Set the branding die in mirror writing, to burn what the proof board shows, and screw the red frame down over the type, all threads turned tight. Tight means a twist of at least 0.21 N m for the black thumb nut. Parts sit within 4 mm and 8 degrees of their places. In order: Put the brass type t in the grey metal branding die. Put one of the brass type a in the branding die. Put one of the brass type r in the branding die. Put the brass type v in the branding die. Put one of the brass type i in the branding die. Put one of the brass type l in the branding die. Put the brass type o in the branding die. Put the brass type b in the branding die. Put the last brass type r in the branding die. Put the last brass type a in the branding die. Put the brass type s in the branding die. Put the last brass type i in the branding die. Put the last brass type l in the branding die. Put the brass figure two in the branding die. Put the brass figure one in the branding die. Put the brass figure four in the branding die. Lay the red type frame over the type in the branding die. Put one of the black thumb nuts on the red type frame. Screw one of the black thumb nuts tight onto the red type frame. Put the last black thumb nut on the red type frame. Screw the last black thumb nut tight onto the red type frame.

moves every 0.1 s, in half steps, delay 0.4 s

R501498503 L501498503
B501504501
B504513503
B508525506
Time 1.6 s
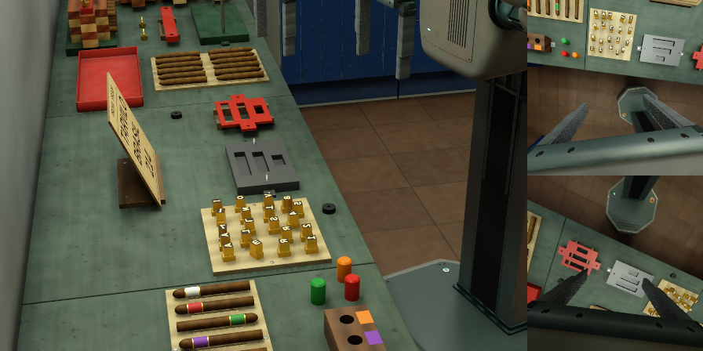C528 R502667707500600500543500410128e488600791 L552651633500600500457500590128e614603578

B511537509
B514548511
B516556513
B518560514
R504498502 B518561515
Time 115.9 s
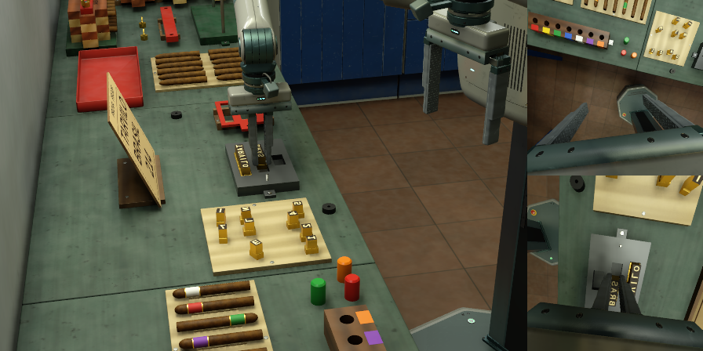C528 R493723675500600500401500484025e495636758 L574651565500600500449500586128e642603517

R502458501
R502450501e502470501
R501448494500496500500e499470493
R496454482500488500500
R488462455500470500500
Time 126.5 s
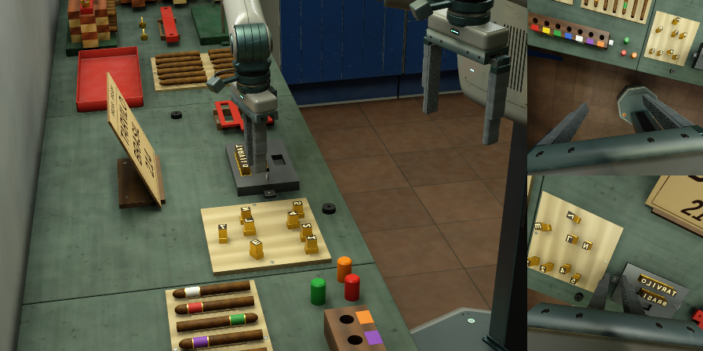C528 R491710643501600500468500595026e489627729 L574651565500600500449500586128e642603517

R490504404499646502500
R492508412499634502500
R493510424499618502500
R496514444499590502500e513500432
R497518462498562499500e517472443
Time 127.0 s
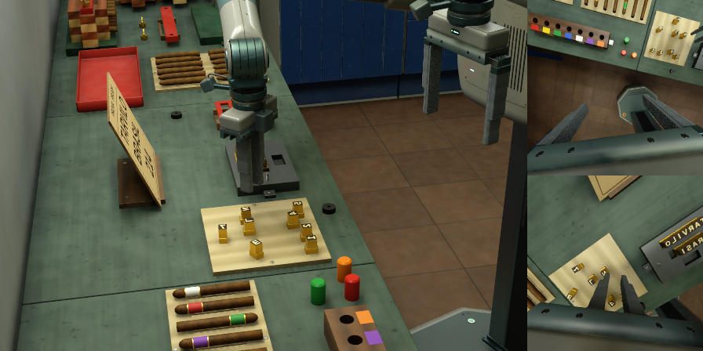C528 R489710624500600501563499578026e489625709 L574651565500600500449500586128e642603517

R499518481498536499500e514466460
R498518492
hold
R499506502499502502500
hold
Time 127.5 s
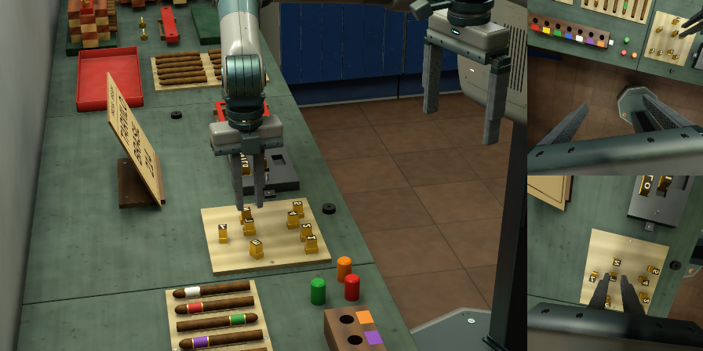C528 R488713611500600501598499522026e492625694 L574651564500600500449500586128e642603517

hold
hold
hold
hold
hold
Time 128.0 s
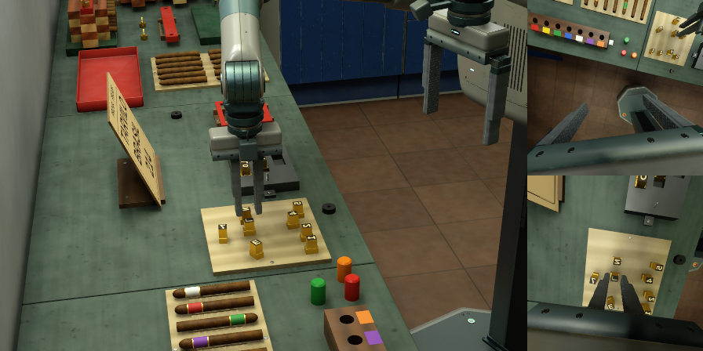C528 R487715610500600500599500516026e493621691 L574651565500600500449500586128e642603517

R500498504
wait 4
R502512501
R502524501
R501534503
R501534503
R501528503
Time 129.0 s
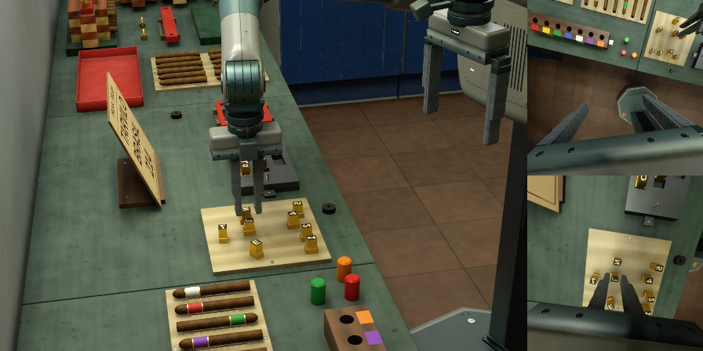C528 R487715610500600500599500517026e493621691 L574651565500600500449500586128e642603517

R501520503
R501512503
hold
hold
R501500503500498500474
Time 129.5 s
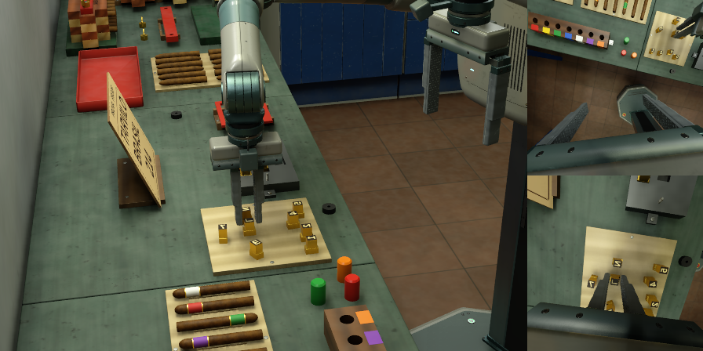C528 R487721610500600500599500517026e493625690 L574651564500600500449500586128e642603517

R501498503
hold
hold
hold
hold
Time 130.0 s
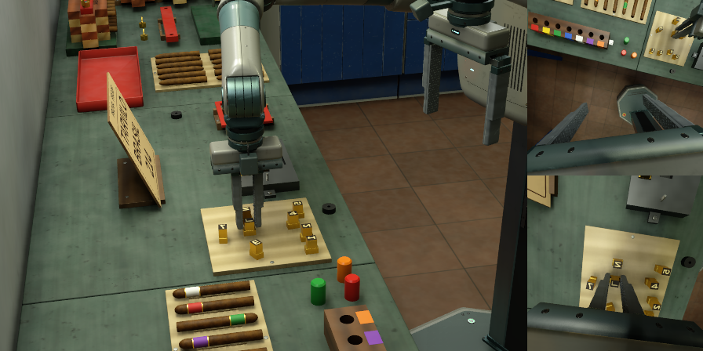C528 R487723610500600500599500517017e492626690 L574651565500600500449500586128e642603517

R501482503
R501464503
R501444503
R503436504
R502444508500490500500
R505460516500478500500
R505472532500452500500
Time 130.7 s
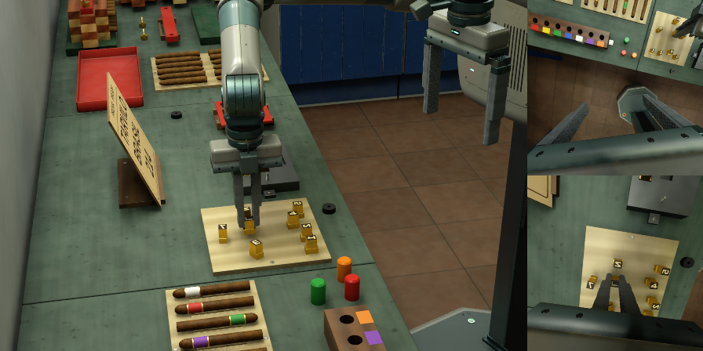C528 R487721610500600500598500517017e492625690 L574651564500600500449500586128e642603517

R508482549500426500500
R510486566500398500500
R512488579501376498500
R514488589501362498500e487506584
R514490593501356498500e490504587
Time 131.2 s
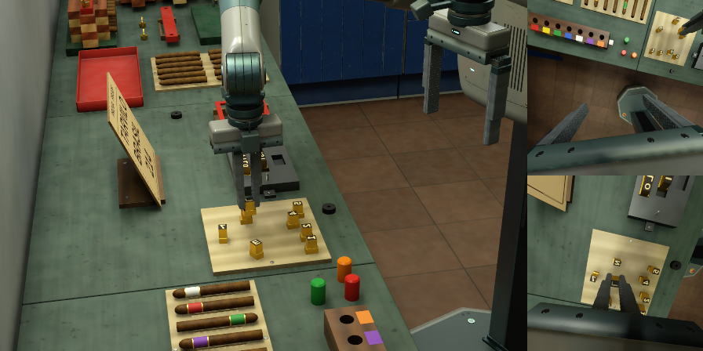C528 R488712612500600500596500527017e492620694 L574651564500600500449500586128e642603517

R514492593500354500500e492506591
R514494593500352500500e495508590
R514496593500352500500e498512589
R514498593501350498500e501514589
R514500593501352498500e504512590
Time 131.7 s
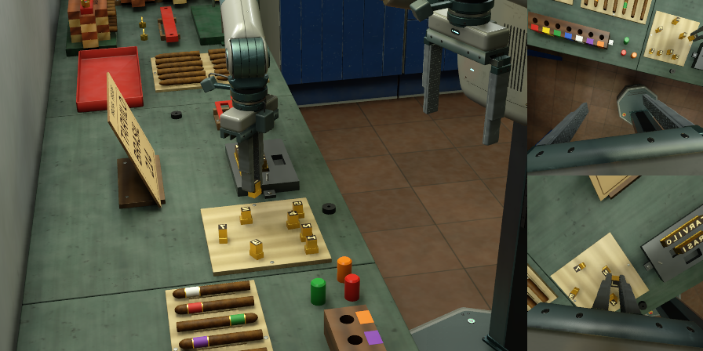C528 R489710626500600500547500588017e490620709 L574651565500600500449500586128e642603517

R517502593501352498500e507514590
R517502593500352500500e510512587
R516504590500354500500
R514504584500366500500
R511506574500382500500
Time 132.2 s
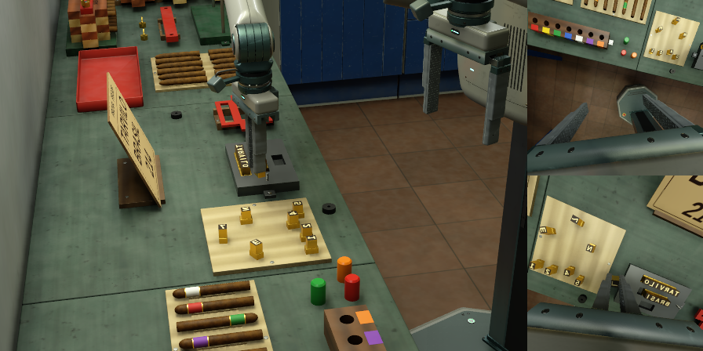C528 R492709644500600500451500587017e489621727 L574651565500600500449500586128e642603517

R509510555501410498500
R507516538501438498500
R505526521502464501500
R503534511e498514504
R504534505e497512494
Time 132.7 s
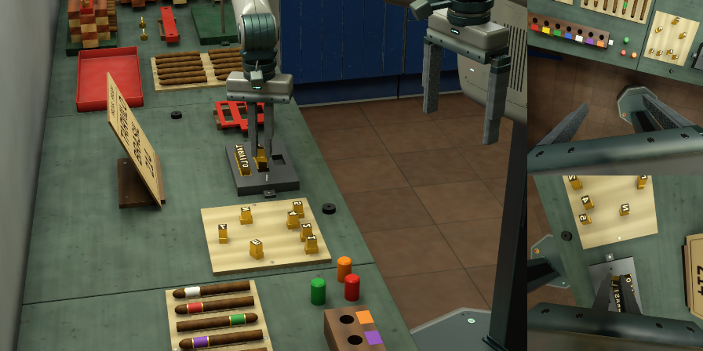C528 R494710661500600499401500512017e492624745 L574651565500600500449500586128e642603517

R504528502500498500500
hold
R502508501
hold
hold
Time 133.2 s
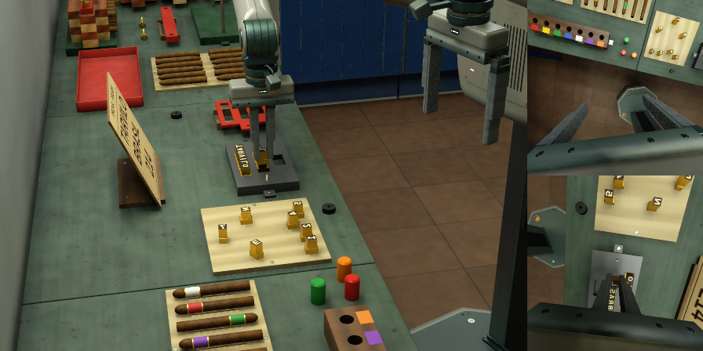C528 R494716666500600500401500484017e492627749 L574651565500600500449500586128e642603517

hold
hold
hold
hold
hold
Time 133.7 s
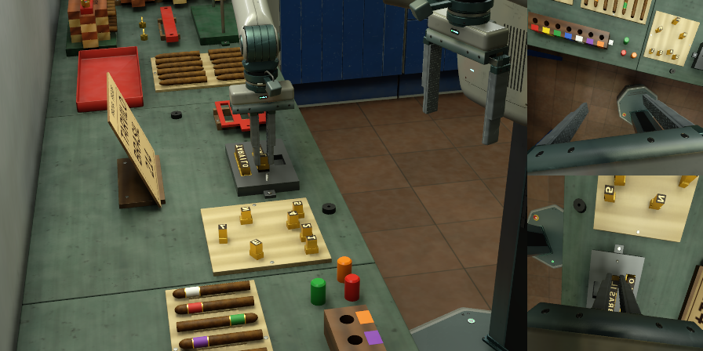C528 R495718666500600500401500484017e492628748 L574651565500600500449500586128e642603517

R503498499
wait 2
R503502504
R501506507
R501510507
R500510504
R501510503
R502510501
R504510502
R502510501
